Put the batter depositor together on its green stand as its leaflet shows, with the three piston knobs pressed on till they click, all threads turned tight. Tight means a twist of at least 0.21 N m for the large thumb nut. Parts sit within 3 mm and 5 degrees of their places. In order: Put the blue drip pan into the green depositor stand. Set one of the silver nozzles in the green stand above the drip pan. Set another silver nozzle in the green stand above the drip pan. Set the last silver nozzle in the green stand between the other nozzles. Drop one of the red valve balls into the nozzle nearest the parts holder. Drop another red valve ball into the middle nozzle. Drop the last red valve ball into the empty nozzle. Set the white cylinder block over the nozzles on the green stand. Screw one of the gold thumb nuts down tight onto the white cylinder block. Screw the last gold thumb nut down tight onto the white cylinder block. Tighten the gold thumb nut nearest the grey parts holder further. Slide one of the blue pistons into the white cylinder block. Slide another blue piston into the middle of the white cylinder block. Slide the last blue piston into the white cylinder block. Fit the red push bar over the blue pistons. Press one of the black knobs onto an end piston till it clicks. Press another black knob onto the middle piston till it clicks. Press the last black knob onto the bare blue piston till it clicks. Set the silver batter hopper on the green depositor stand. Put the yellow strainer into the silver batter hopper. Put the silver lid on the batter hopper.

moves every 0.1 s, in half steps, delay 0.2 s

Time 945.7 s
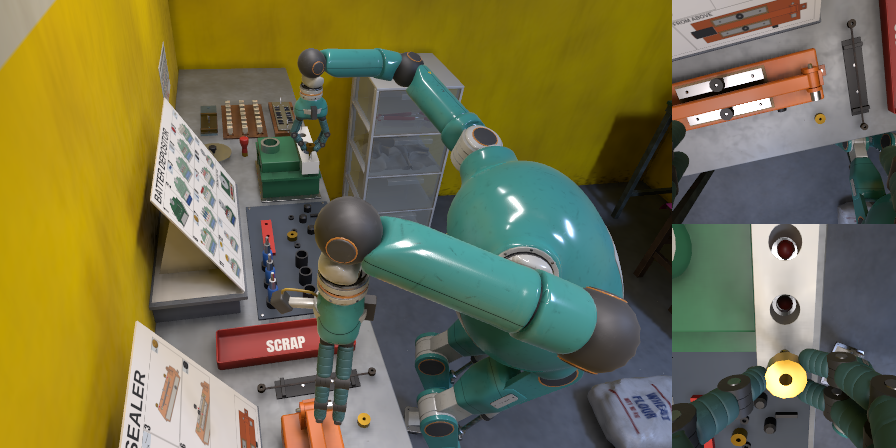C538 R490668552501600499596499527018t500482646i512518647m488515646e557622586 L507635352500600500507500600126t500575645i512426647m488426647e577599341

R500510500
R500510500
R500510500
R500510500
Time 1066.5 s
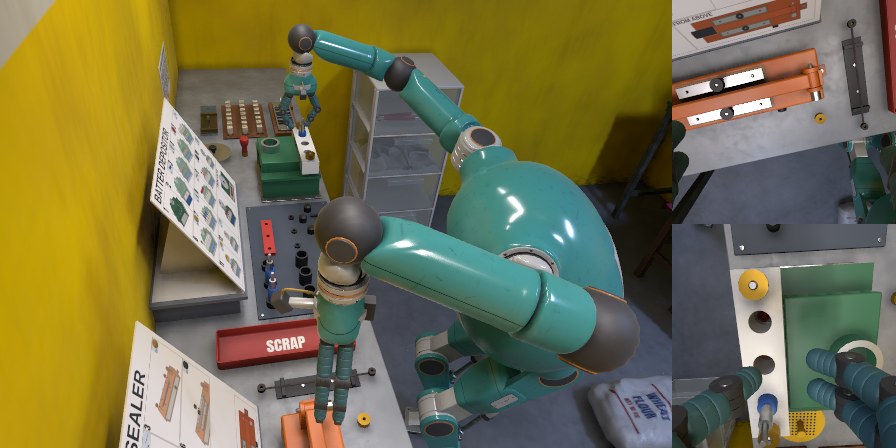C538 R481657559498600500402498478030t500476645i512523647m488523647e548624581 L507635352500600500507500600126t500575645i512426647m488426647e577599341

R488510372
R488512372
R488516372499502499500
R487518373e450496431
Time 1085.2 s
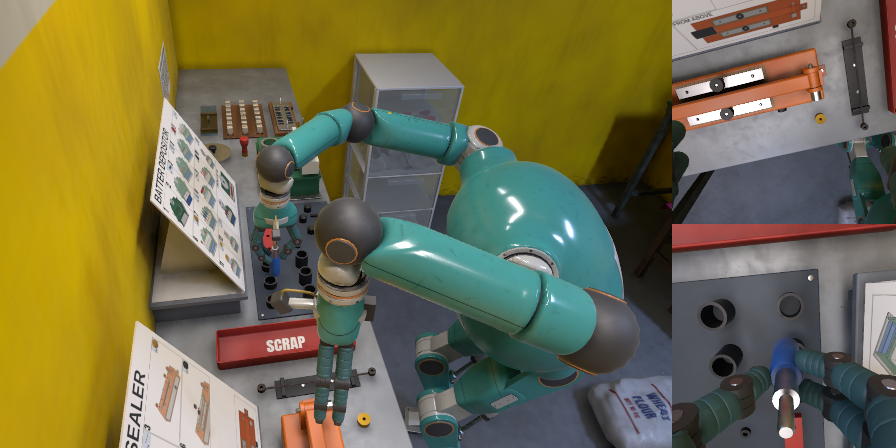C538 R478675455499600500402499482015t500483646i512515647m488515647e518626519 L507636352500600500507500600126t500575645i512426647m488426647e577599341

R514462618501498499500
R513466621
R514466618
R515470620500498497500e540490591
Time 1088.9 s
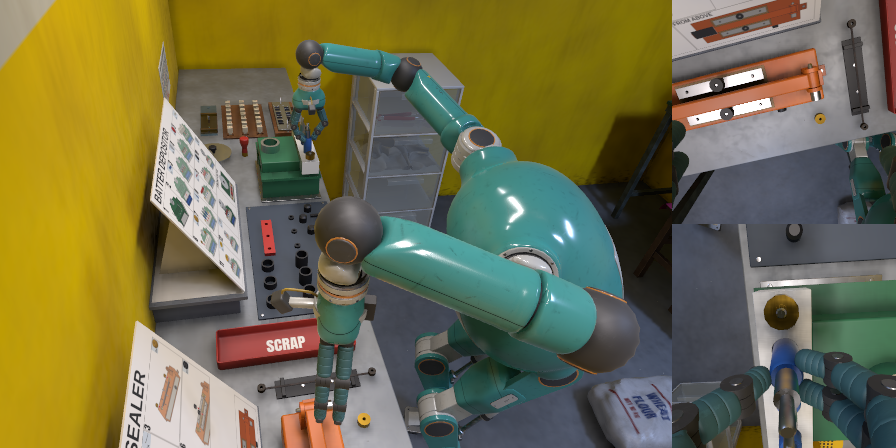C538 R489666562501600500402501478015t500483646i512515647m488515647e557625587 L507635352500600500507500600126t500575645i512426647m488426647e577599341

R500512500
R500510500
R500510500
R500510500
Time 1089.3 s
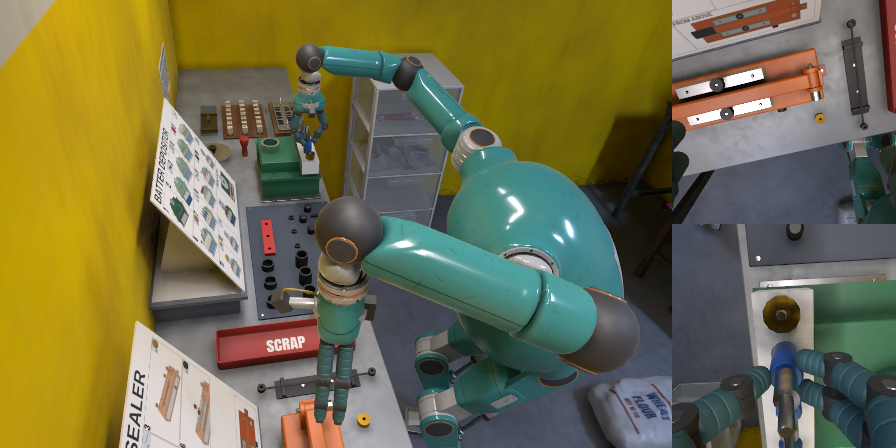C538 R489668562501600500402501478015t500483646i512515647m488515647e557626587 L507635352500600500507500600126t500575645i512426647m488426647e577599341

R500510500
R500510500
R500512500
R500512500
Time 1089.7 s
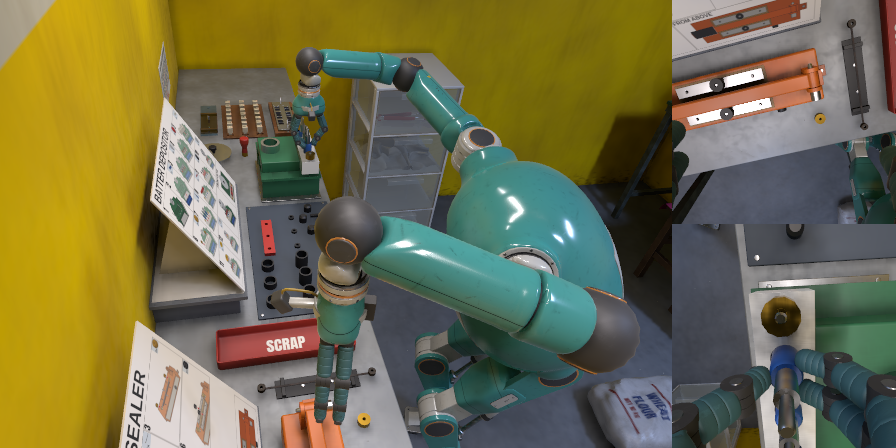C538 R489671562501600500402501478015t500483646i512515647m488515647e557626588 L507635352500600500507500600126t500575645i512426647m488426647e577599341

R500510500
R500506500
R500506500
R500506500
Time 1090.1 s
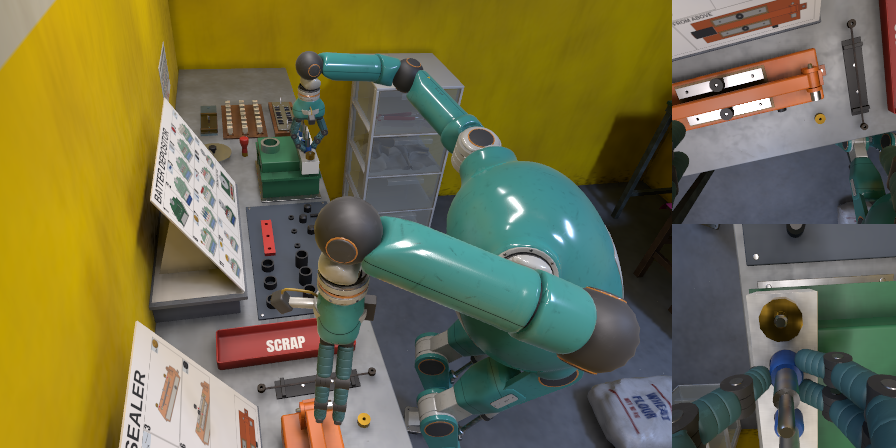C538 R489673562501600500402501478015t500483646i512515647m488515647e558627588 L507635352500600500507500600126t500575645i512426647m488426647e577599341

R500506500
hold
hold
hold
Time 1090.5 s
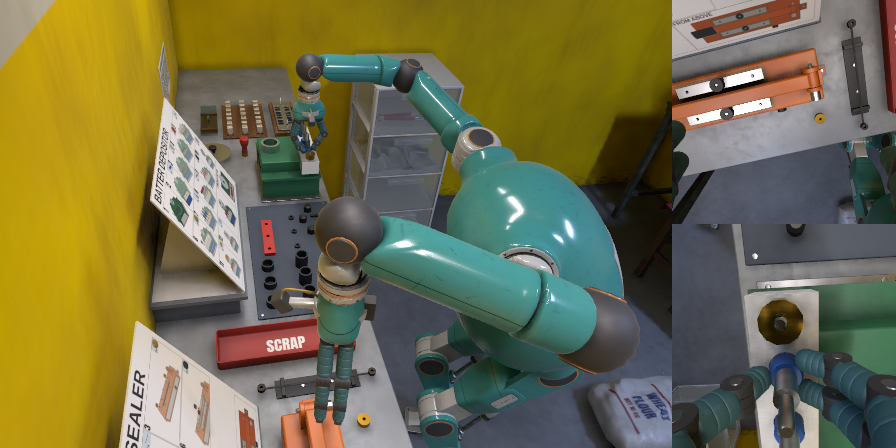C538 R489674562501600500402501478015t500483646i512515647m488515647e558627588 L507635352500600500507500600126t500575645i512426647m488426647e577599341

Rt500506498i500496499m500496499
Rt500501500i500499500m500499500
Rt500498500i500501500m500502500
Rt500497500i500503500m500503500
Rt500496500i500504500m500504500
Rt500493500i500508500m500509500
hold
Rm500505500
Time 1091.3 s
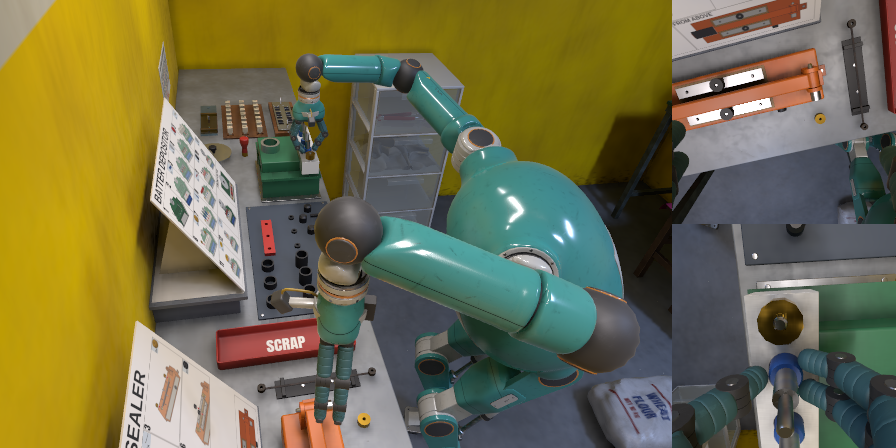C538 R489674562501600500402501478023t500479646i512519647m488519647e558627588 L507635352500600500507500600126t500575645i512426647m488426647e577599341

hold
hold
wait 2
R500488500
R500468500
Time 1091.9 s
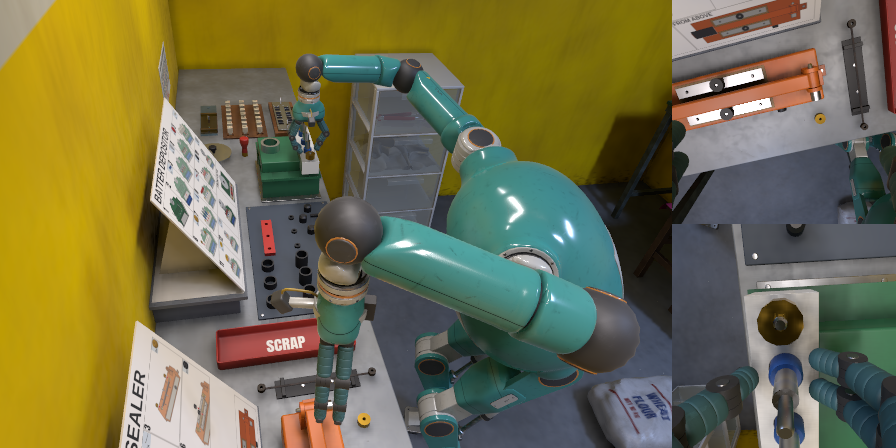C538 R489674562501600500402501478034t500474646i512525647m488525647e558627588 L507635352500600500507500600126t500575645i512426647m488426647e577599341

R496452490
R491448473
R481468444
R470500411
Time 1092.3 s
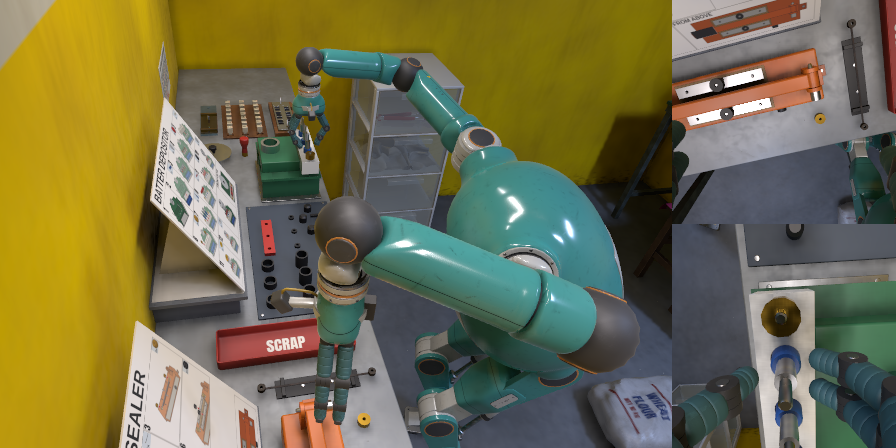C538 R488665560501600500402501478034t500474646i512525647m488525647e555625586 L507635352500600500507500600126t500575645i512426647m488426647e577599341

R465524391e440500455
R462536385500502500500
R464542387
R465548388
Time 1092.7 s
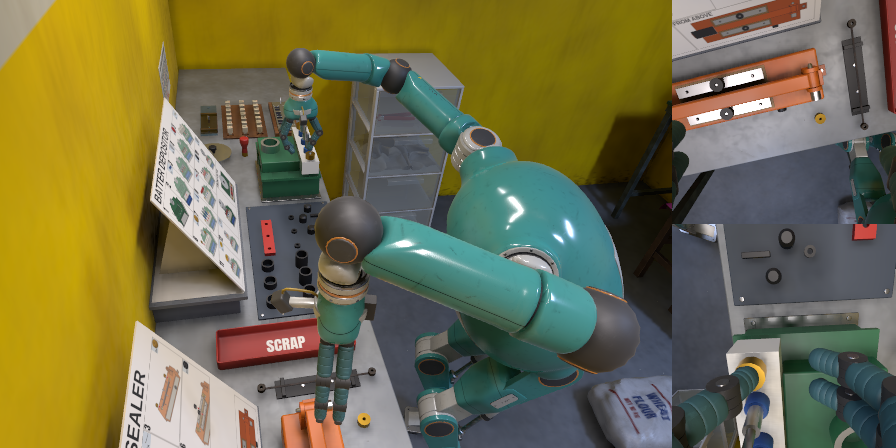C538 R482667541501600501402501478034t500474646i512525647m488525647e543625577 L507635352500600500507500600126t500575645i512426647m488426647e577599341

R466548390
R465550391e445518431
R467552397500500503500e453516432
R471550407
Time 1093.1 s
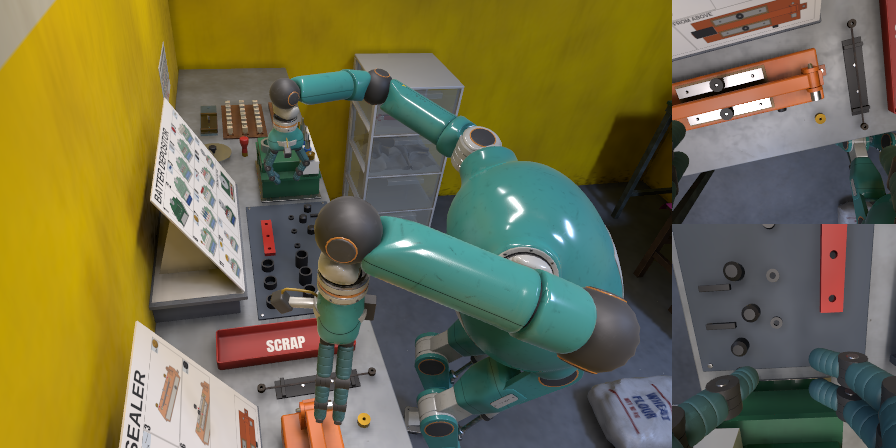C538 R475678517502600500402502479034t500474646i512525647m488525647e529630562 L507635352500600500507500600126t500575645i512426647m488426647e577599341

R475546423
R481542441499502501500
R486536456
R490532471
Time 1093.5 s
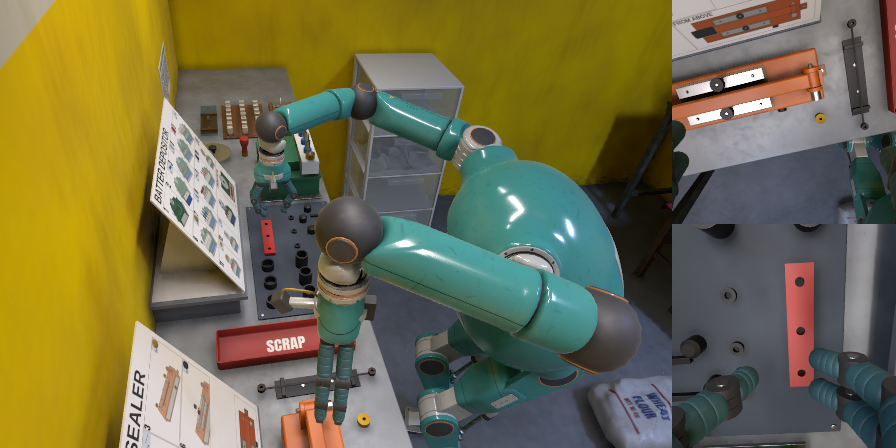C538 R469688498501600501402501480034t500474646i512525647m488525647e522635549 L507636352500600500507500600126t500575645i512426647m488426647e577599341

R495524483
hold
R500504500
hold
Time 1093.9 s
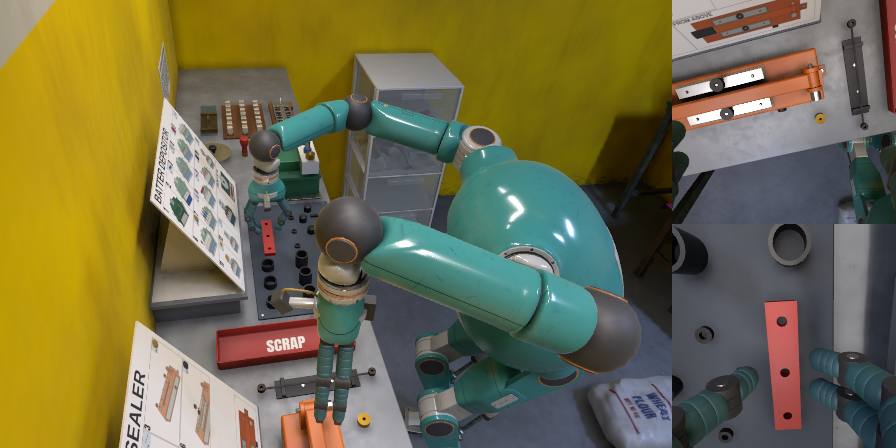C538 R467694492500600500402500480034t500474646i512525647m488525647e520637545 L507635352500600500507500600126t500575645i512426647m488426647e577599341

hold
R501518501t500499500i500501500m500501500
R501536501
R500542500
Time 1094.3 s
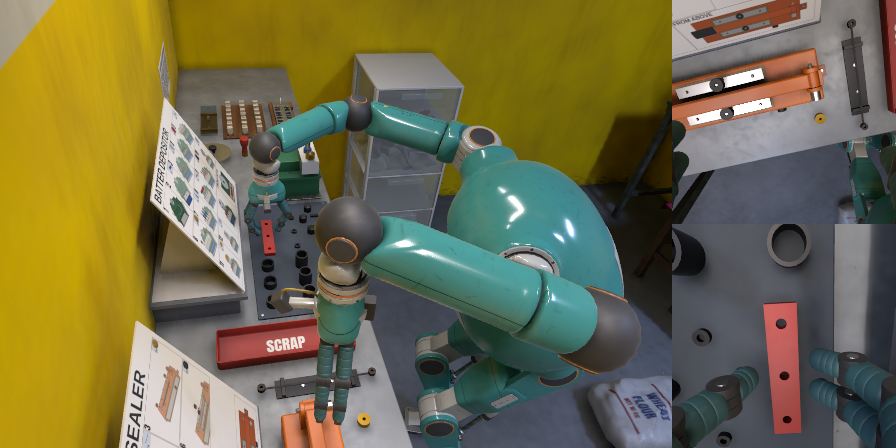C538 R467696492500600500402500480034t500474646i512525647m488525647e520638546 L507635352500600500507500600126t500575645i512426647m488426647e577598341

R500536500500498500500
R500530500
R500522500
R500512500e499498499
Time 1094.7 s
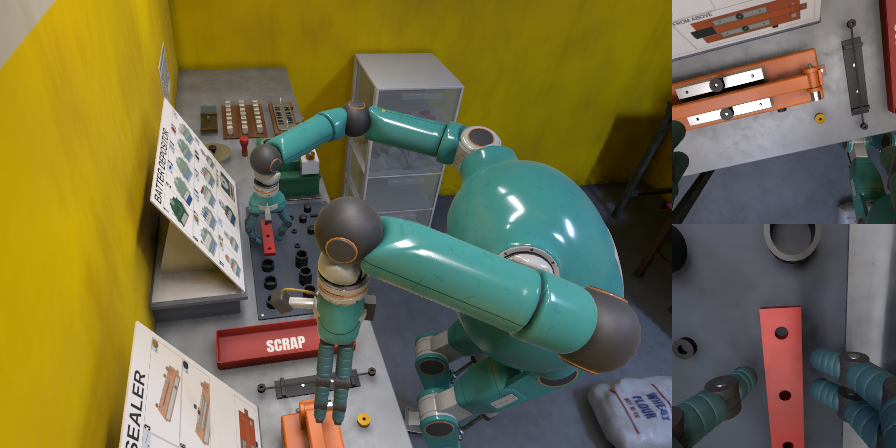C538 R467704492500600500402500479036t500473646i512526647m488526647e520643546 L507635352500600500507500600126t500575645i512426647m488426647e577599341

R500504500
hold
Ri500501500
Rt500505500i500495500m500495500
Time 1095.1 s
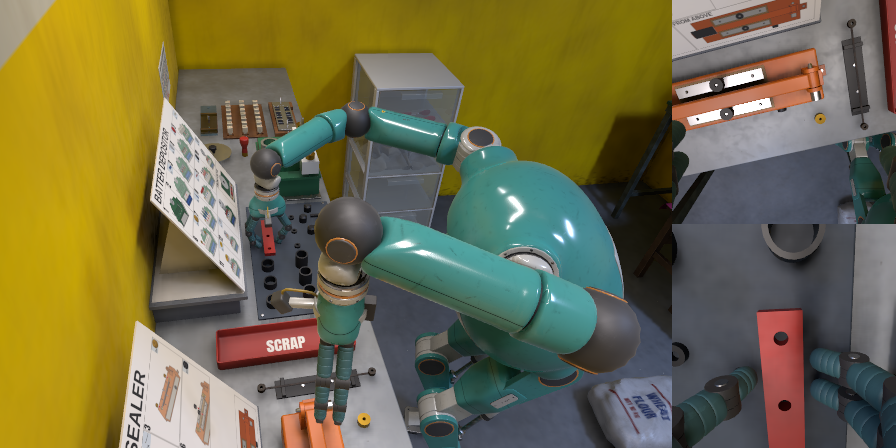C538 R467705492500600500402500480036t500473646i512526647m488526647e520642546 L507635352500600500507500600126t500575645i512426647m488426647e577599341

Rt500506500m500494500
Rt500506500i500494500
Rt500506500i500494500m500494500
Rt500501500i500494500m500499500
Rt500505498i500497499m500496499
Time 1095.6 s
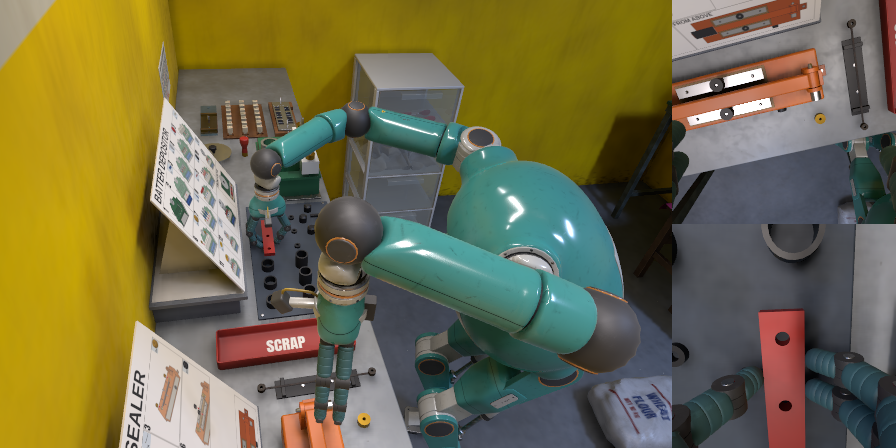C538 R467705492500600500402500480026t500478646i512521647m488521647e520642546 L507635352500600500507500600126t500575645i512426647m488426647e577599341

Rt500511496i500493497m500492497
Rt500518493i500489495m500487495
Ri500488495
Rt500517493i500488496m500487496
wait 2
R500486500
